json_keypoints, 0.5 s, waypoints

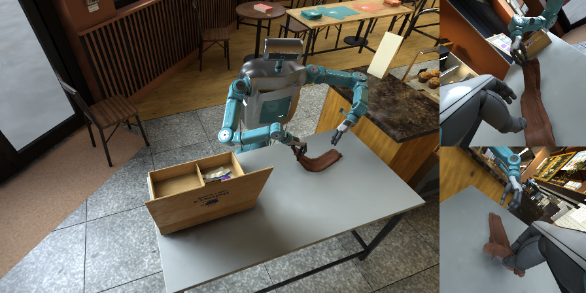R 512 -29 101, 9 21 -97, 39 89 23, 3, tips 15 33 126, 17 52 126, 4 50 125. L 507 209 113, 14 -27 -95, -45 84 -31, 45, tips 15 -17 124, 21 -77 125, 4 -77 125. Base. Camera 1339 -750 1162, -68 21 -70, 31 95 -2
{"right": {"points": [501.2, -54.5, 217.9, 507.8, -39.1, 98.6, 516.6, -19.0, 103.8], "thumb": [14.8, 33.4, 125.6], "index": [16.7, 51.6, 125.7], "middle": [3.8, 50.3, 125.5]}, "left": {"points": [489.9, 241.5, 226.7, 492.7, 236.0, 102.6, 521.7, 181.5, 122.6], "thumb": [15.4, -16.9, 124.4], "index": [21.1, -77.1, 125.2], "middle": [4.1, -76.6, 125.3]}, "base": [0.0, 0.0, 0.000]}

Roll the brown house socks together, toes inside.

{"right": {"points": [499.0, -62.1, 289.3, 511.4, -35.2, 172.6, 519.2, -18.0, 179.1], "thumb": [17.7, 59.7, 115.8], "index": [19.6, 35.1, 118.8], "middle": [4.6, 42.4, 121.3]}, "left": {"points": [489.9, 241.4, 226.6, 492.6, 236.1, 102.4, 521.8, 181.3, 122.5], "thumb": [15.3, -17.1, 124.4], "index": [21.2, -77.4, 125.4], "middle": [3.9, -76.6, 125.0]}, "base": [0.0, 0.1, 0.000]}
